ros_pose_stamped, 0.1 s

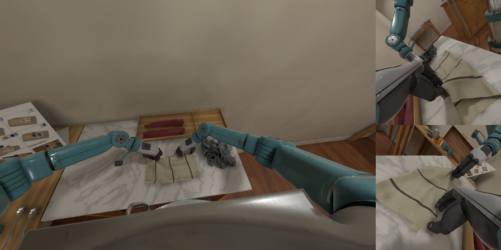R 407 -41 860, 0 2 -100, -9 100 2, 40, tips 15 20 124, 21 75 125, 4 75 125. L 374 129 921, 0 0 -100, 1 100 0, 0, tips 14 -43 123, 22 -55 125, 4 -53 123. Base. Camera 96 -9 1543, 60 -8 -79, -13 -99 0
right_pose: {position: {x: 0.4073, y: -0.0405, z: 0.8604}, orientation: {x: 0.046, y: -0.999, z: -0.010, w: 0.001}}
right_gripper: {position: 0.0405}
right_thumb: {thumb_x: 0.0146, thumb_y: 0.0195, thumb_z: 0.1242}
right_index: {index_x: 0.0210, index_y: 0.0749, index_z: 0.1252}
right_middle: {middle_x: 0.0038, middle_y: 0.0751, middle_z: 0.1252}
left_pose: {position: {x: 0.3740, y: 0.1288, z: 0.9207}, orientation: {x: -0.007, y: -1.000, z: 0.002, w: 0.001}}
left_gripper: {position: 0.0000}
left_thumb: {thumb_x: 0.0144, thumb_y: -0.0435, thumb_z: 0.1227}
left_index: {index_x: 0.0215, index_y: -0.0550, index_z: 0.1249}
left_middle: {middle_x: 0.0042, middle_y: -0.0525, middle_z: 0.1234}
base: {forward: 0.0000, left: 0.0000, turn_left: 0.000}

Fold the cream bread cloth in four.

right_pose: {position: {x: 0.4074, y: -0.0407, z: 0.8564}, orientation: {x: 0.054, y: -0.999, z: -0.005, w: -0.002}}
right_gripper: {position: 0.0407}
right_thumb: {thumb_x: 0.0147, thumb_y: 0.0193, thumb_z: 0.1242}
right_index: {index_x: 0.0210, index_y: 0.0746, index_z: 0.1252}
right_middle: {middle_x: 0.0038, middle_y: 0.0752, middle_z: 0.1252}
left_pose: {position: {x: 0.3740, y: 0.1287, z: 0.9207}, orientation: {x: -0.007, y: -1.000, z: 0.002, w: 0.001}}
left_thumb: {thumb_x: 0.0194, thumb_y: -0.0716, thumb_z: 0.1068}
left_index: {index_x: 0.0194, index_y: -0.0341, index_z: 0.1147}
left_middle: {middle_x: 0.0047, middle_y: -0.0446, middle_z: 0.1193}
base: {forward: -0.0001, left: 0.0000, turn_left: 0.000}
